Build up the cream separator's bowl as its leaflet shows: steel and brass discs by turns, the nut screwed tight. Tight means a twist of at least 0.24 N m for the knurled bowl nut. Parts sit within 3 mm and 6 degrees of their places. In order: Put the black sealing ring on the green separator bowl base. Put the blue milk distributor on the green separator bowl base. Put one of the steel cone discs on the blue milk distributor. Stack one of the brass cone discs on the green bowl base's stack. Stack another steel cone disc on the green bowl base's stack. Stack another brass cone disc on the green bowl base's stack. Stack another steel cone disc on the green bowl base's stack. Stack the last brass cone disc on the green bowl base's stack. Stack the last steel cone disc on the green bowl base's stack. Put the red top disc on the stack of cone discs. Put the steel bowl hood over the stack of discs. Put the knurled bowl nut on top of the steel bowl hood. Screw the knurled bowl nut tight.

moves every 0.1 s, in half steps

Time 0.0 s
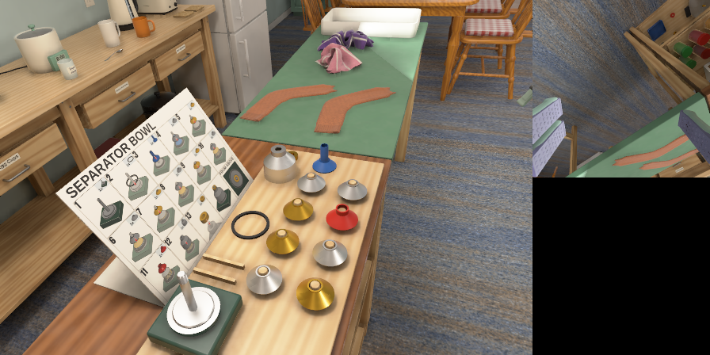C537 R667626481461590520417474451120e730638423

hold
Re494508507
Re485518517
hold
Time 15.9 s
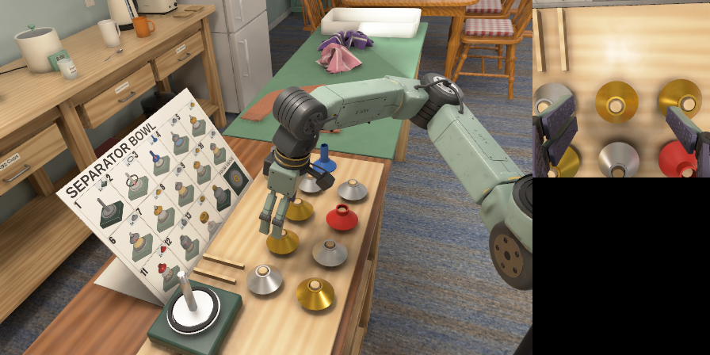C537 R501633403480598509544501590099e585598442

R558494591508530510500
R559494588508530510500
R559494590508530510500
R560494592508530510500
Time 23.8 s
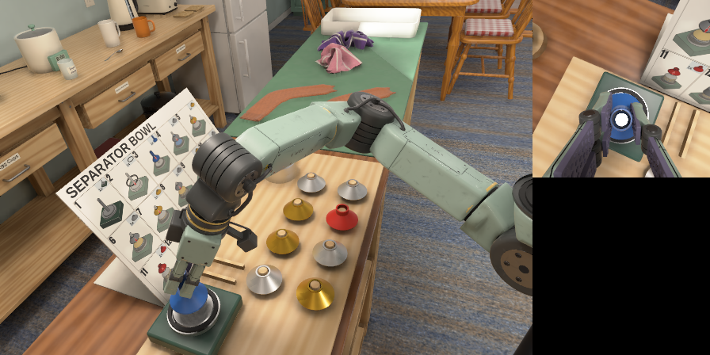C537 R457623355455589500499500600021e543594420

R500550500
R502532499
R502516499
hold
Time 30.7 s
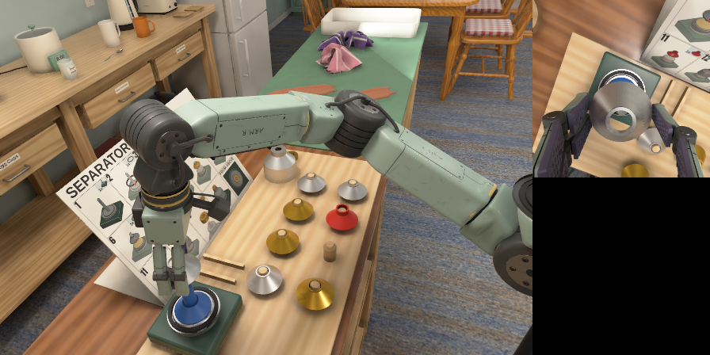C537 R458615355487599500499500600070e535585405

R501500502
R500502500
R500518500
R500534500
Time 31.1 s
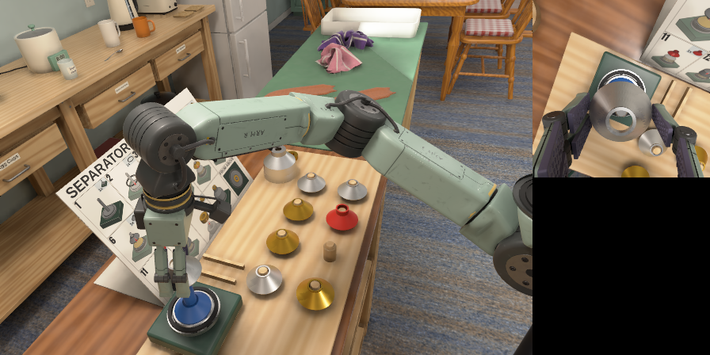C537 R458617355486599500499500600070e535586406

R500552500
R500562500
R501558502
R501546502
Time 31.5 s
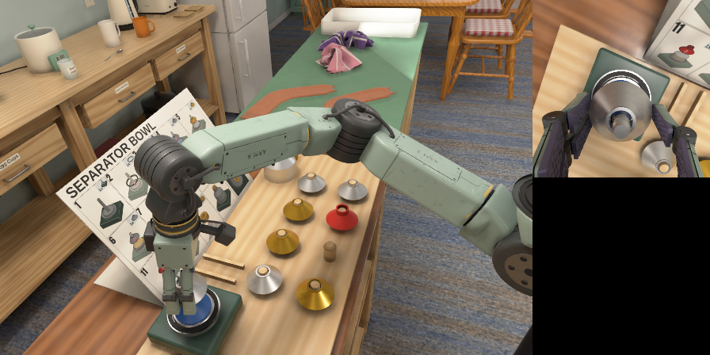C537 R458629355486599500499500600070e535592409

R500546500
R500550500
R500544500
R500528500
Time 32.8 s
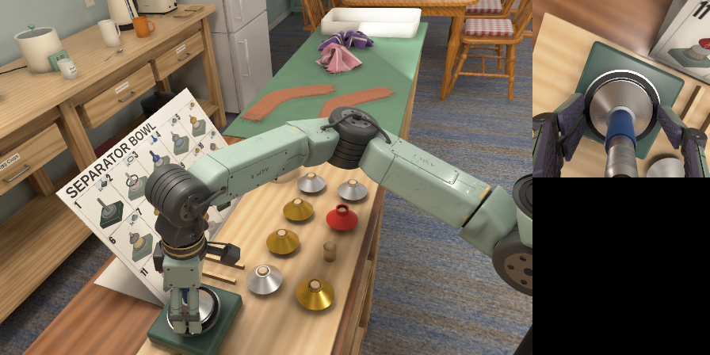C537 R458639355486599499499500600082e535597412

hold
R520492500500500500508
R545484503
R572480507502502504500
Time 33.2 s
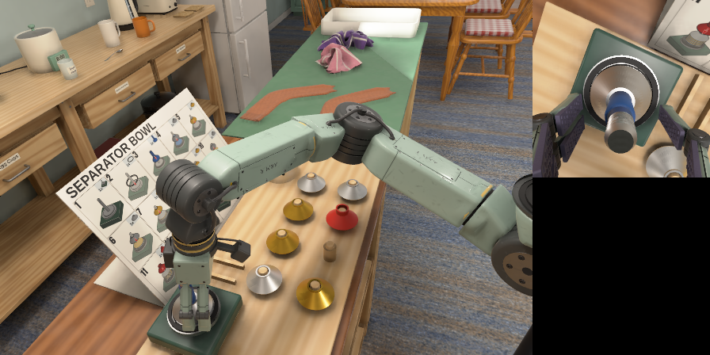C537 R464637355486599500499500600089e537596414

R594482508500502506500
R605492512499504509500
R609500517500506511500
R611508521500508511500
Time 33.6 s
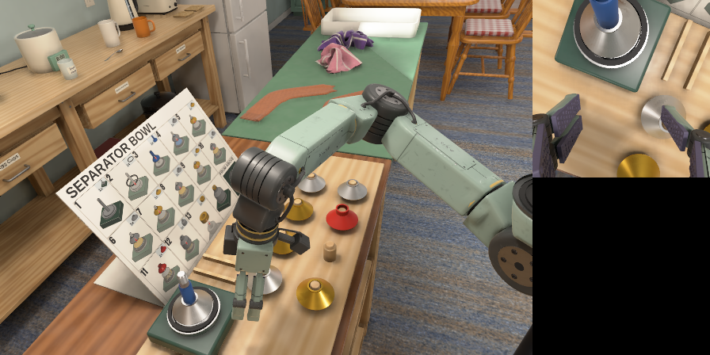C537 R486636358477597501503499600090e552594427

R609512522500508511500
R606518520500506511500
R603526522499506509500
R586538518499506507500
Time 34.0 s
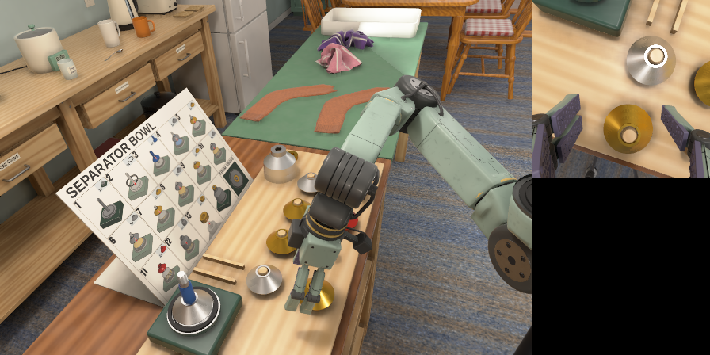C537 R508640363469595503508500600090e570596437

R564548514500504504500
R534548508
R510538502
R498520501
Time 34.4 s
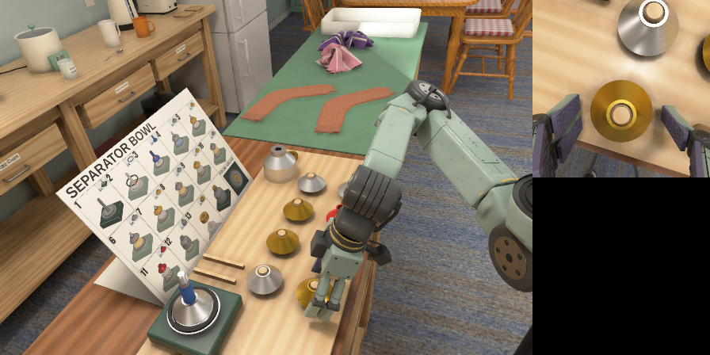C537 R514649364468595503509500600090e578601441

hold
hold
hold
hold
R500500500500500500473
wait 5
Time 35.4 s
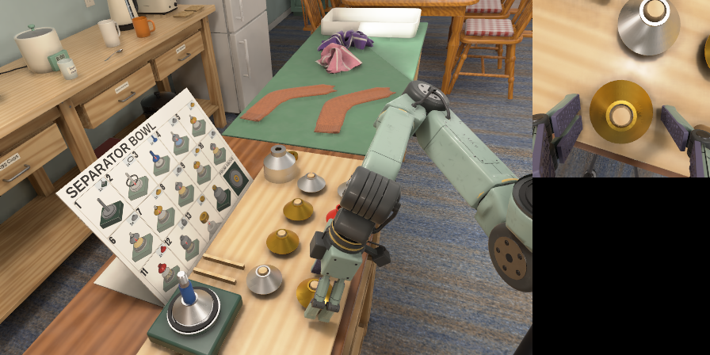C537 R514649364468595503509500600089e578601441

hold
hold
hold
hold
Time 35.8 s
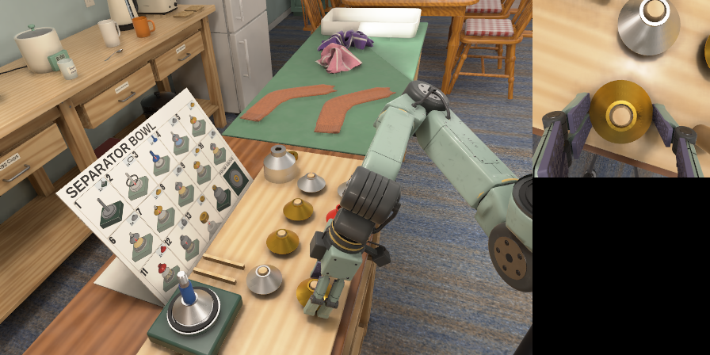C537 R514649364468595503509500600070e578601441

hold
R500500500500500500492
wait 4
R498482501
R496460500
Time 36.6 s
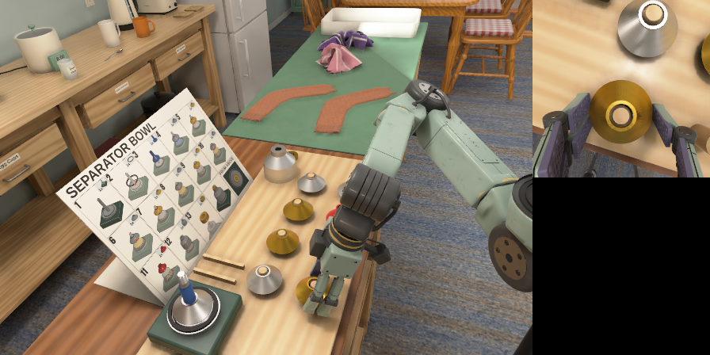C537 R514647364468595503509500600069e578601441

R481440495
R462428492500502500500
R442426490
R428434489500502500500
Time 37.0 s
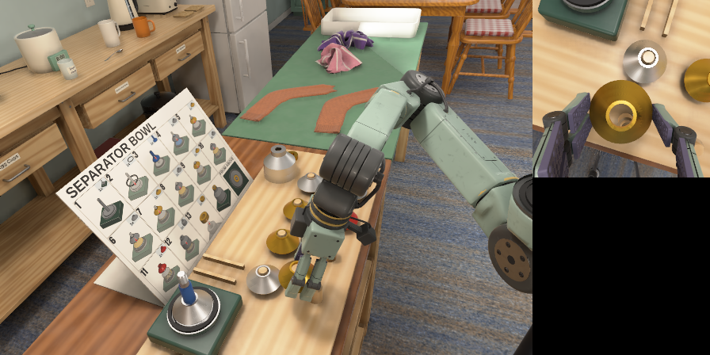C537 R507634363468595503510500600069e572593437

R418440487501502502500
R416444485501504502500
R415450484
R409454484501502502500
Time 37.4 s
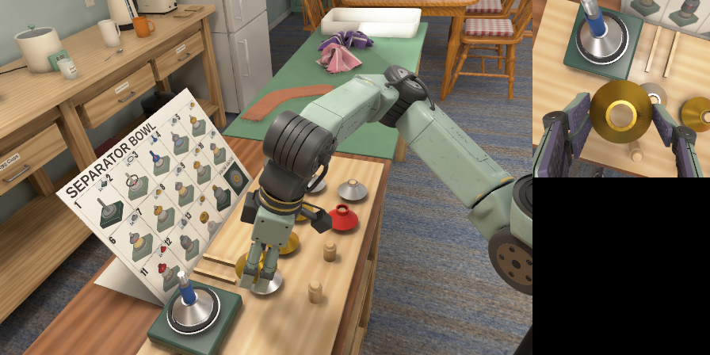C537 R489622360469595504512500599069e560586428

R407464485501502502500
R407472485500504504500
R407482485
R413490484501502502500
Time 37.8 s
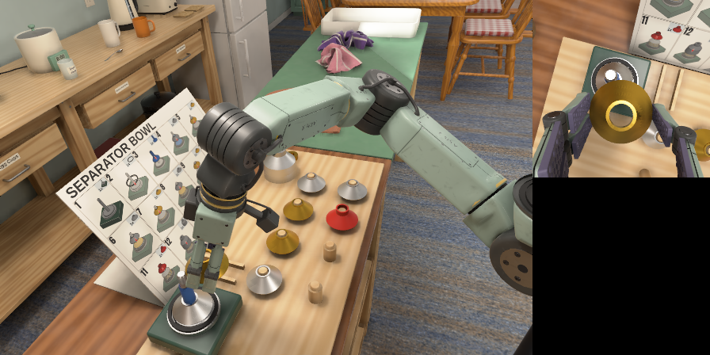C537 R467615356468595504514500599069e548583418

R430496488
R451500492
R475502497
hold
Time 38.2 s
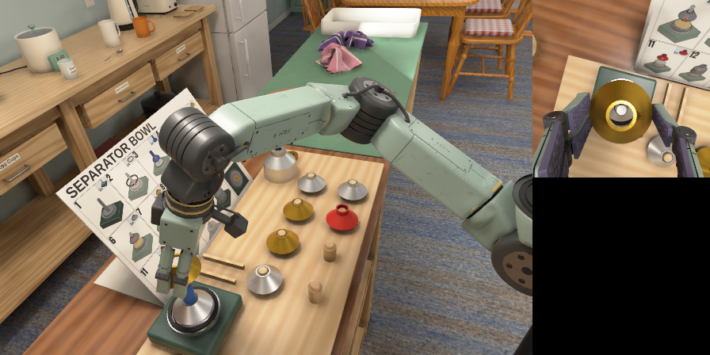C537 R459615355469595505514500599069e541583411

hold
hold
hold
hold
R500524500
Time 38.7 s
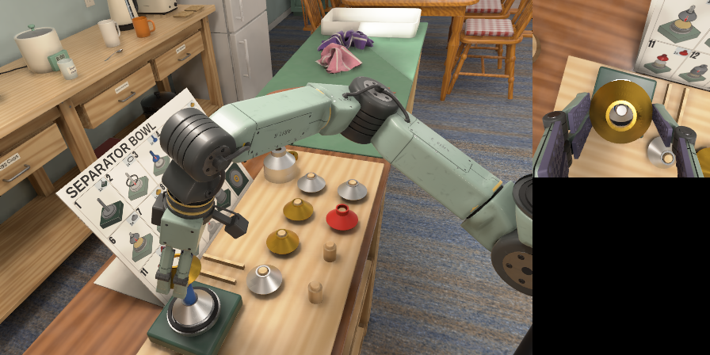C537 R459615355468595505514500599069e541583411

R500546500
R500564500
R500568500
R501566502
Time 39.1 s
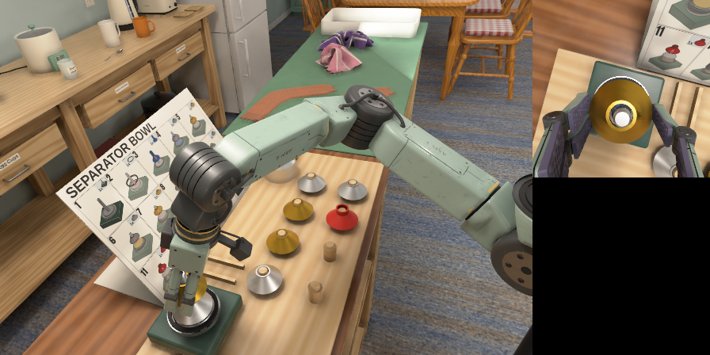C537 R459629355468595505514500599069e541588414

R500560500
R500548500
R500536500
R500520500
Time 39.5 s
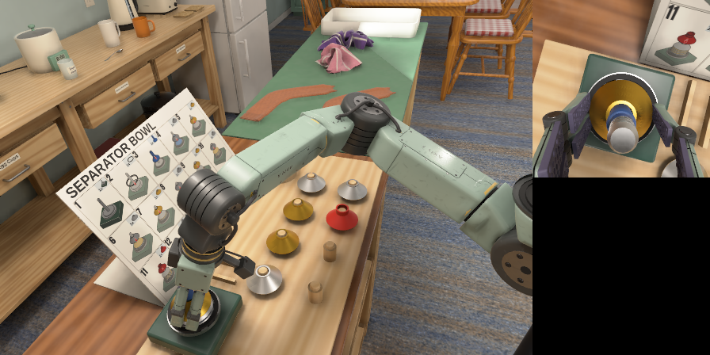C537 R459638355468595505514500599069e540593416

hold
hold
R500500500500500500514
R500500500500500500512
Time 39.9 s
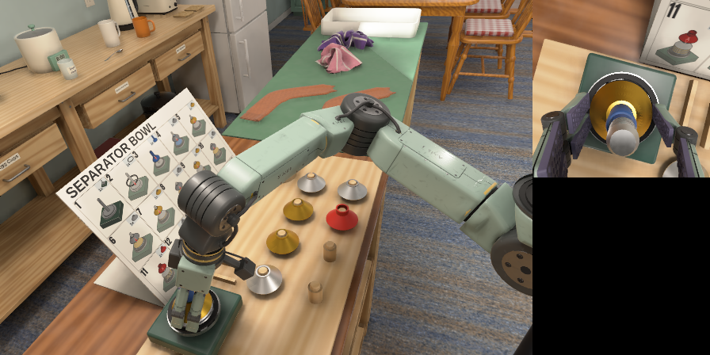C537 R459638355468595505514500599071e540593416

hold
hold
hold
hold
R519494499500500500508
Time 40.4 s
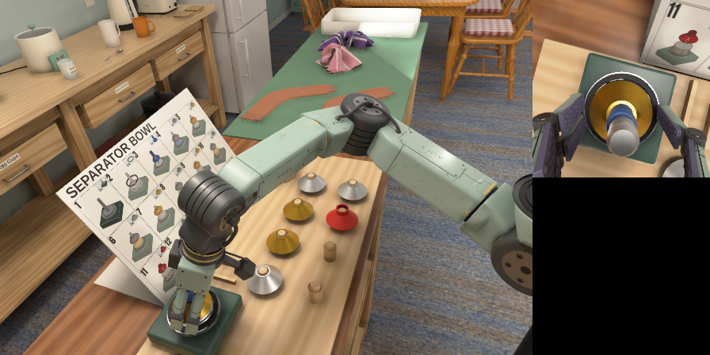C537 R459638355468595505514500599081e540593416

R540486496
R564482503501500502500
R581484516500502504500
R585496538501502508500
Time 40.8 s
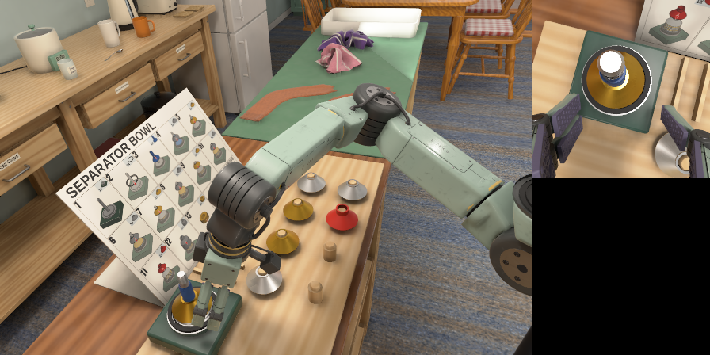C537 R469636355467594505514500599089e548590422

R584508556501500508500
R574522567501500508500
R564534571500502506500
R546548559500502504500
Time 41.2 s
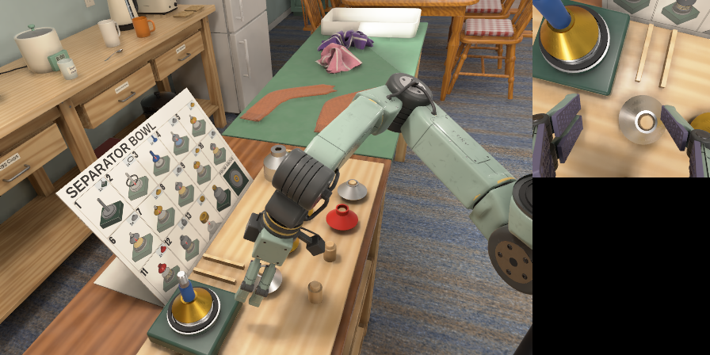C537 R487639369459591506515500599089e567594435

R528556540501500502500e545542531
R509550520
R499534507
R498518501
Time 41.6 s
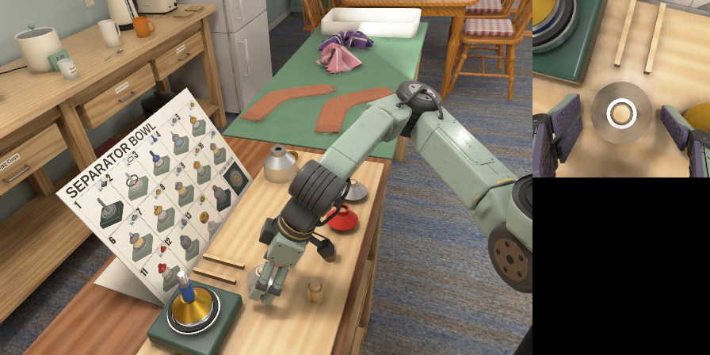C537 R490648374458591506515500599089e573600440

hold
R500500500
hold
R500500500501500502473
R500498500
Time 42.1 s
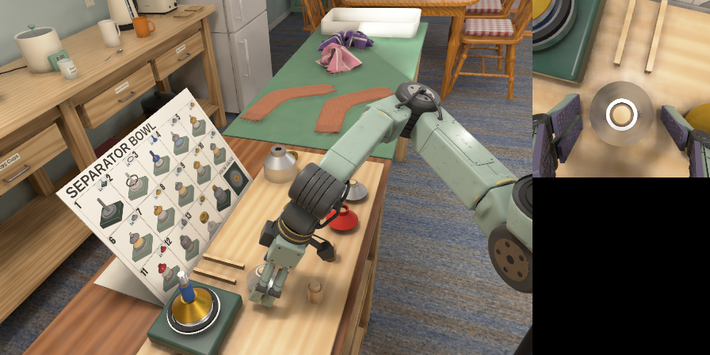C537 R490650374458591507515500599088e573601440

hold
hold
hold
hold
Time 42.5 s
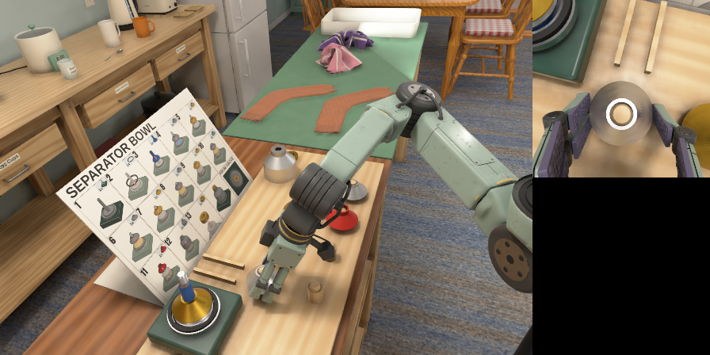C537 R490650374458590507515500599069e573600440

hold
R500500500500500500492
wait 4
R500482500
R498462501
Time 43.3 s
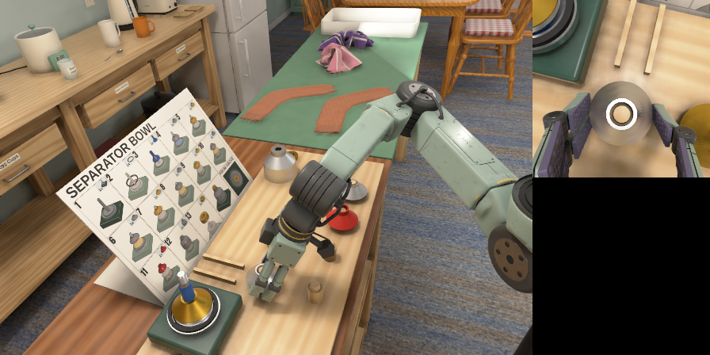C537 R490648374458590507515500599069e573600440

R495438498
R489420494
R479410485
R467412479
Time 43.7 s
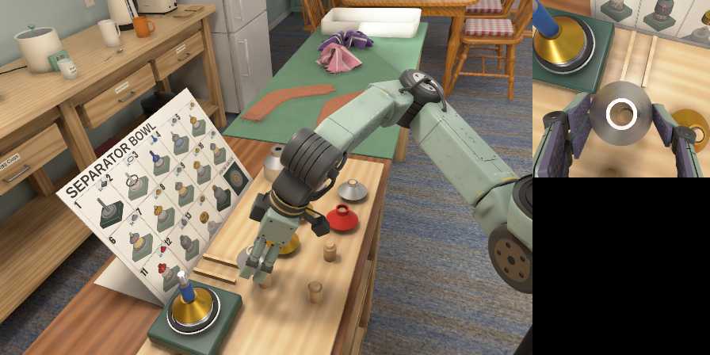C537 R487630372458591507515500599069e571593437

R453422472
R441434464e431484460
R430448458e413502454
R423464452500498500500e417498448
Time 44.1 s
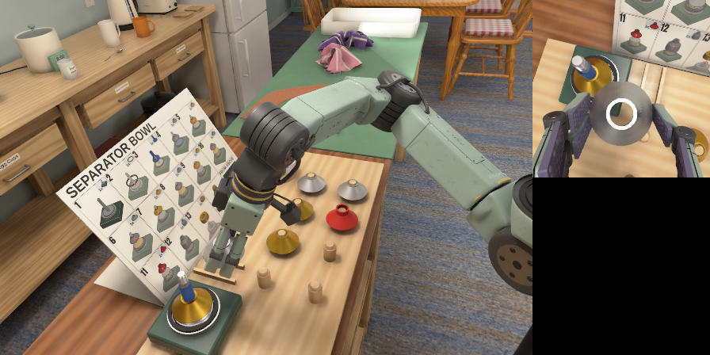C537 R474617364459591506515500599069e557588428

R423480452
R429488454
R444496465
R459502476
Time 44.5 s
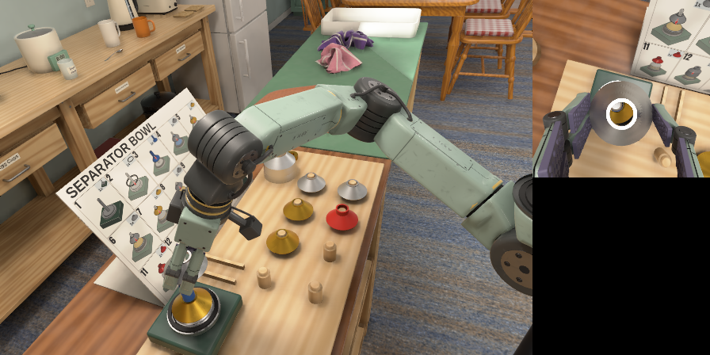C537 R460615356459591506514500599069e544586416

R480502489
hold
hold
hold
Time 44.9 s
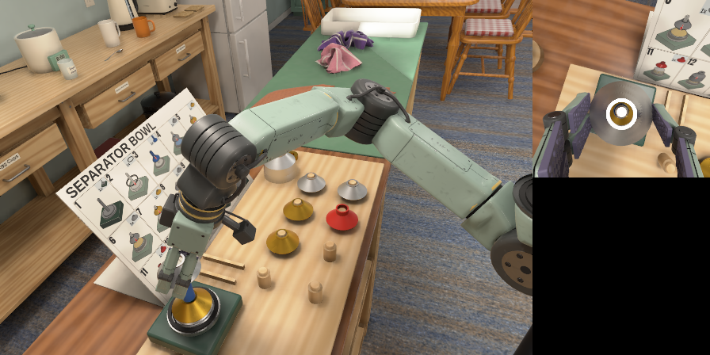C537 R459615355458591506514500599069e543586415

hold
hold
R500522500
R500544500
R500562500
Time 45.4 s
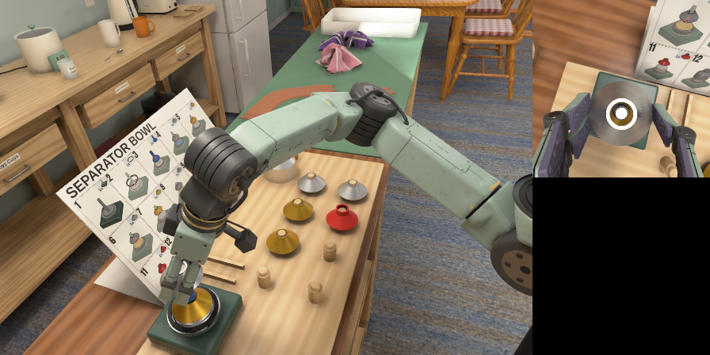C537 R459621355458591506514500599069e543587416

R500566500
R500562500
R500556500
R500542500
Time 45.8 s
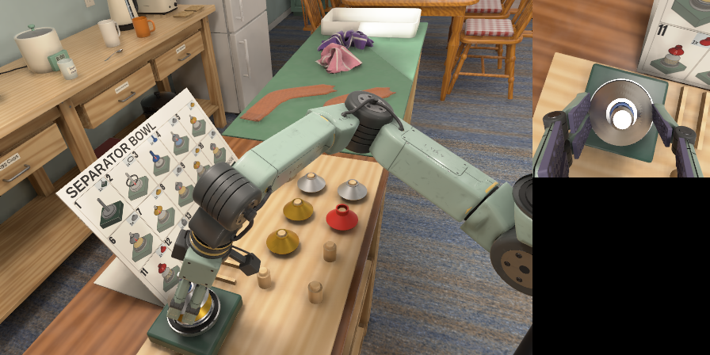C537 R459633355458591506514500599069e542593418

R502534499
R501518502
R501506502
R500500500
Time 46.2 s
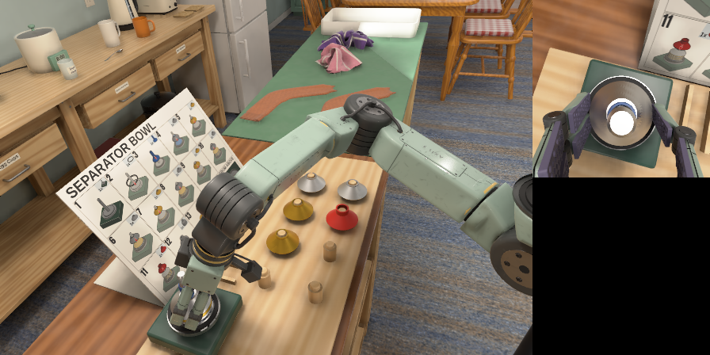C537 R459637355458591506514500599069e542595419

hold
R500500500500500500514
R500500500500500500513
hold
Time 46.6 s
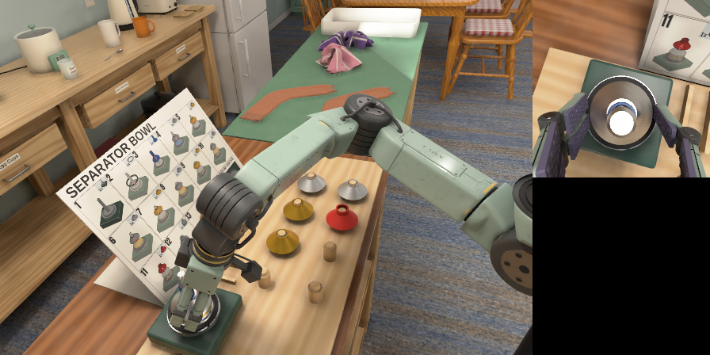C537 R459637355458591506514500599078e542595419

hold
hold
hold
R520492496500500500508
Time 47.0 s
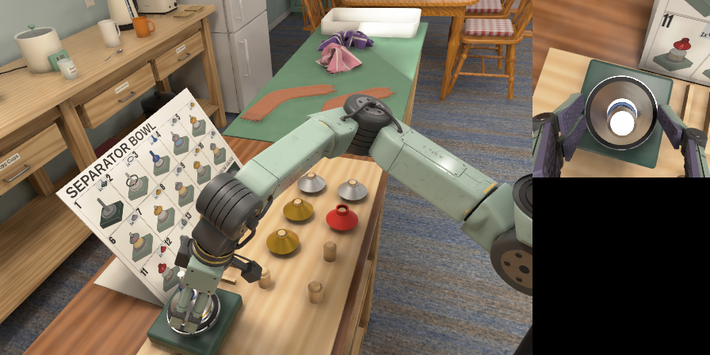C537 R459637355458591506514500599082e542595419

R542484497
R564480512500504500500e537494530
R579482532500506500500
R582488555500510500500
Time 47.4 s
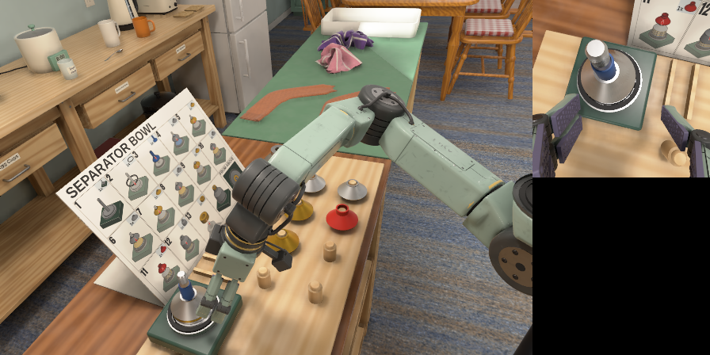C537 R473633359458590507517500599090e550593425

R580494573500512500500
R571500581499514498500
R566506585499514498500
R561510587501514497500
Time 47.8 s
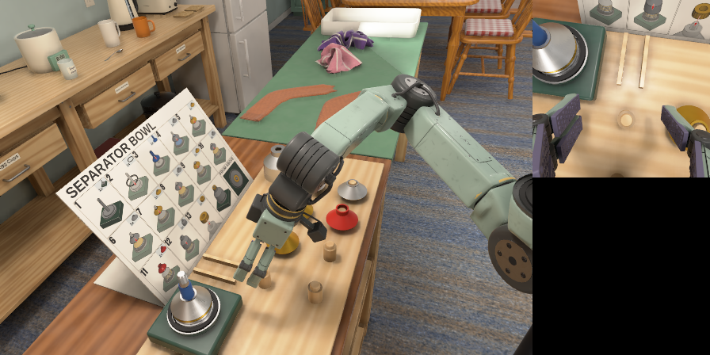C537 R486633373458590510525501597090e568595436

R560514592501514497500
R557524589499514498500e590536534
R550536583499514498500
R535552568501510497500
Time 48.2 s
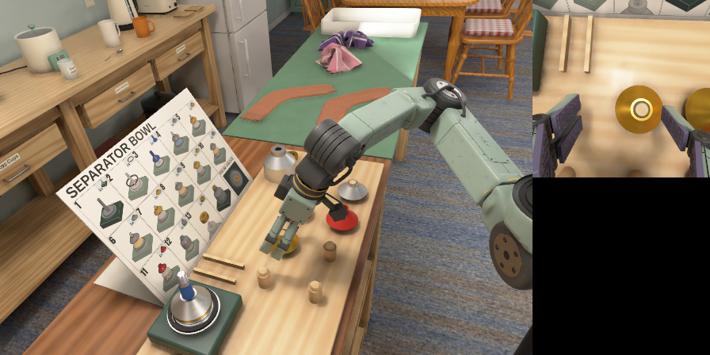C537 R498638392460591514535501594090e588602444

R517562545502506499500
R502554521
R497536508
R497518503
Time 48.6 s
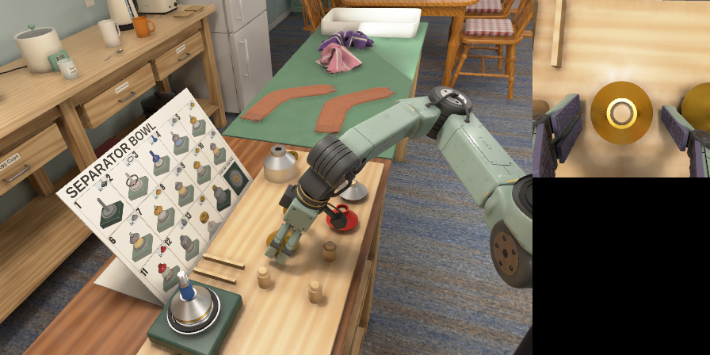C537 R500649398461590516537500593090e593608445

hold
hold
hold
R500500500500500500472
hold
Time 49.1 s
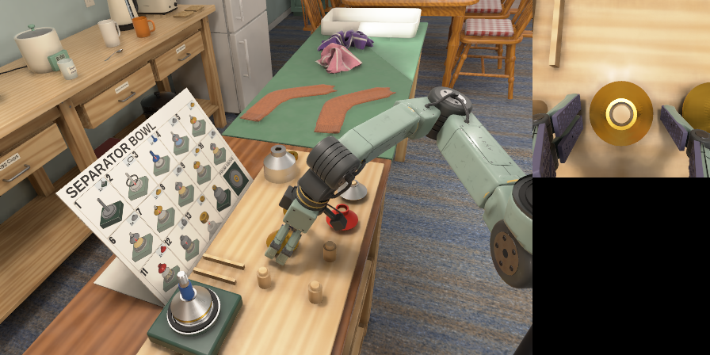C537 R500650398461591516538500593086e593608445

hold
hold
hold
hold
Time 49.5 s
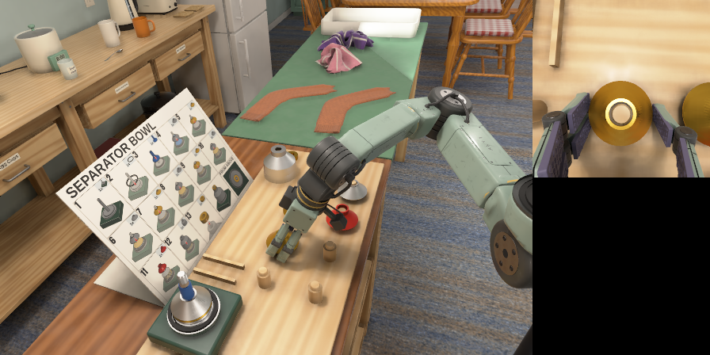C537 R500650398461591516538500593070e593608445

hold
hold
R500500500500500500490
hold
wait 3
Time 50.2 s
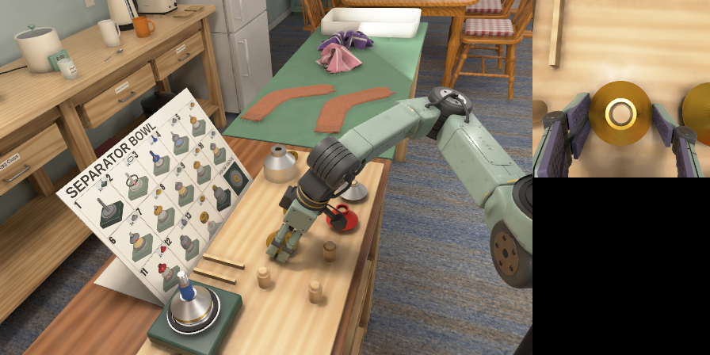C537 R500650398461591516538500593070e593608445

R499480498
R496458495500498500500
R485438485500492500500
R470428469500486500500
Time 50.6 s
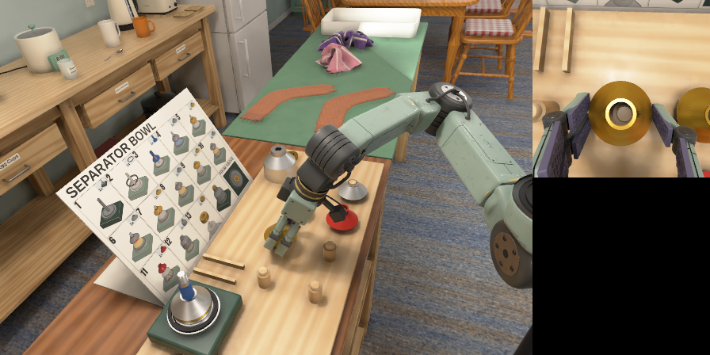C537 R499642397460590515535500594070e591604445

R455430454500482500500
R446436443500478500500
R441442436500474500500
R439446437500474500500
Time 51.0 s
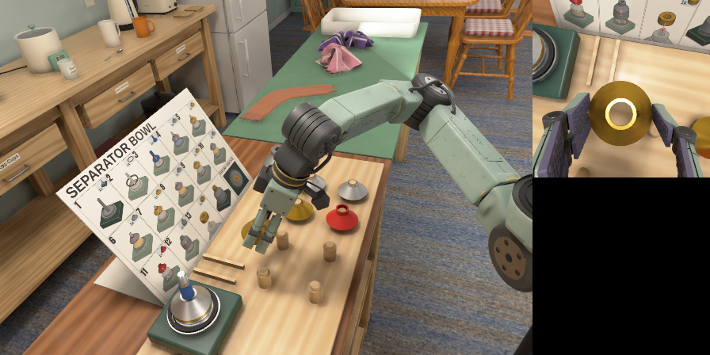C537 R490629387459591510523500597070e577596440

R435450432501472502500
R432456431499472503500e421486462
R434464430499474503500e421490457
R430470427498476501500
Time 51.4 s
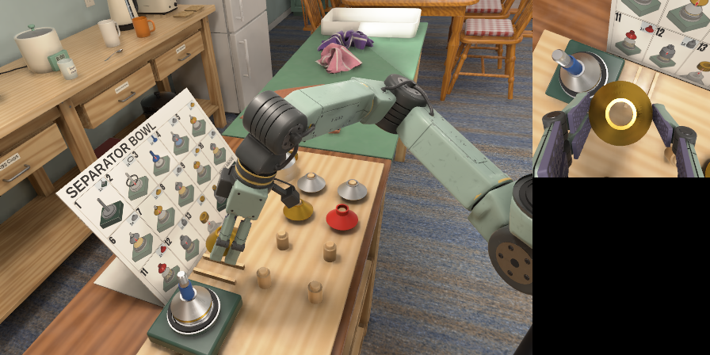C537 R474618371458591500500500600070e560592431

R431480429501480502500
R435488434501482502500
R450496449501486502500
R466500465499492503500
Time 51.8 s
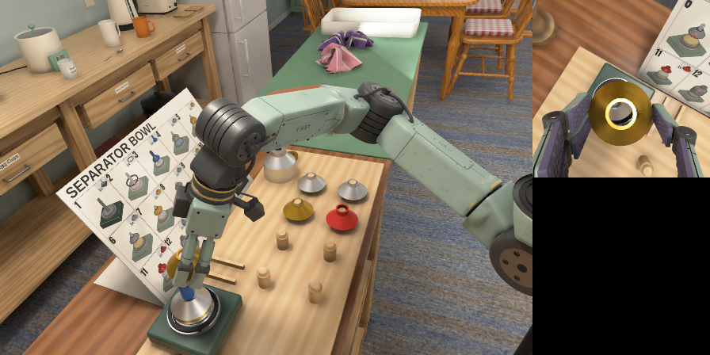C537 R462615358459591495488500599070e546590421

R482500484499496503500
hold
hold
hold
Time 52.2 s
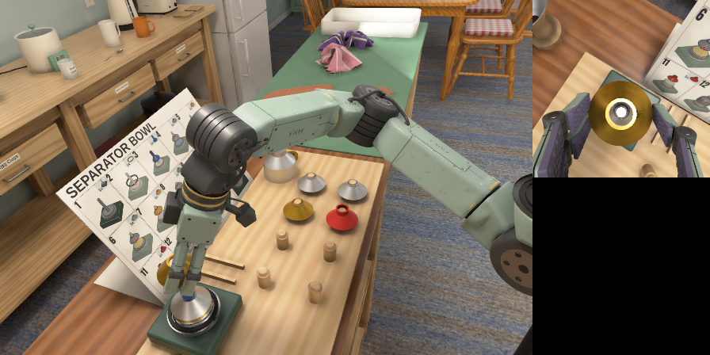C537 R459615355458591494485500599070e545590419

hold
hold
R500520500
R500542500
R500560500
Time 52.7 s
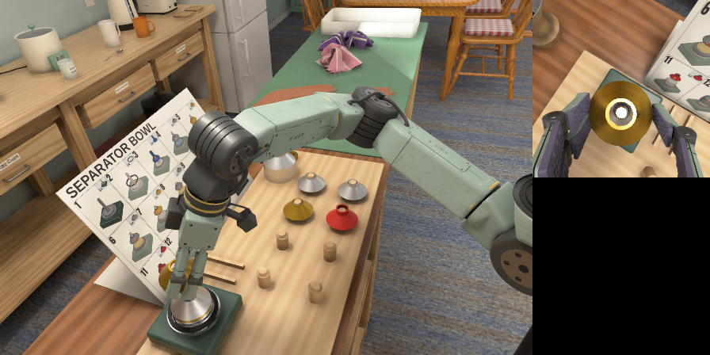C537 R459619355458591494485500599070e545592420

R500564500
R500558500
R501550502
R500540500
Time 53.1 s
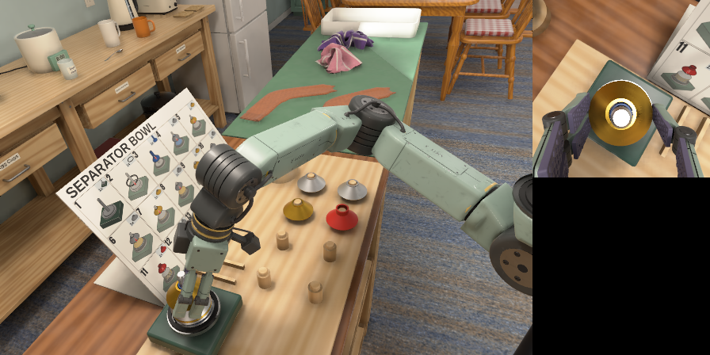C537 R459631355458591494485500599070e545598423

R500530500
R500516500
hold
hold
hold
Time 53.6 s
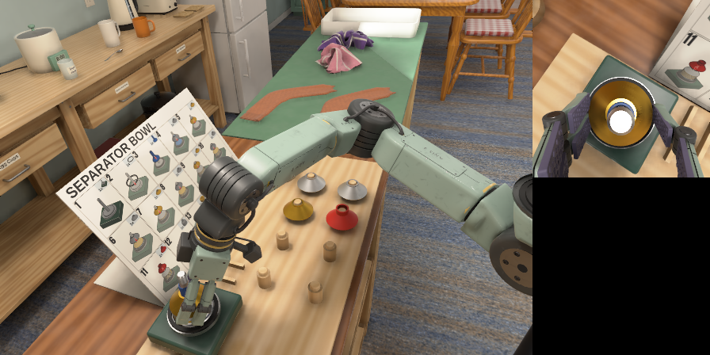C537 R459636355458591494485500599070e545600423

hold
R500500500500500500514
R500500500500500500512
hold
hold
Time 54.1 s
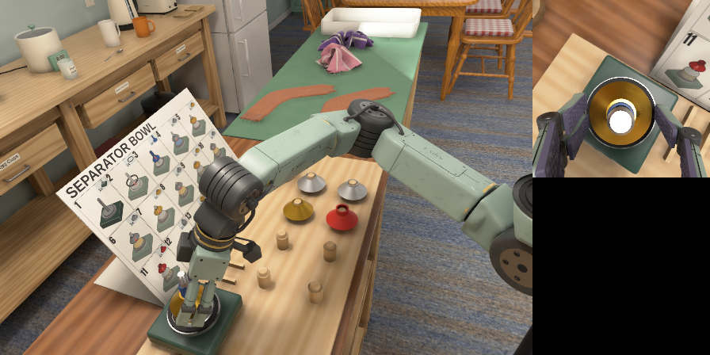C537 R459636355458591494485500599080e545600423

hold
hold
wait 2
R519488503500500500508
R538476508500502500500
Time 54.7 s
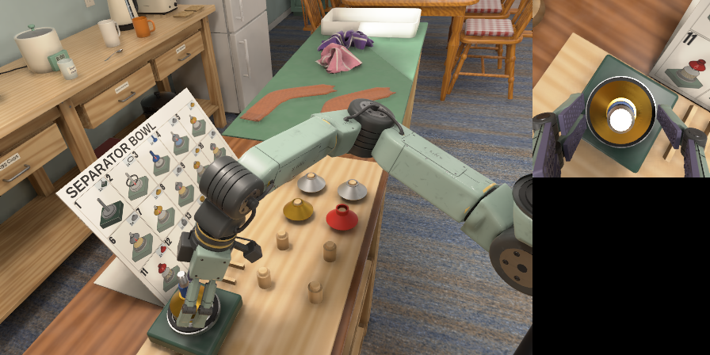C537 R460635355458591494485500599082e546599424

R561464522500508500500
R575464538500514500500
R579472560500520500500e570492542
R576484577499526498500
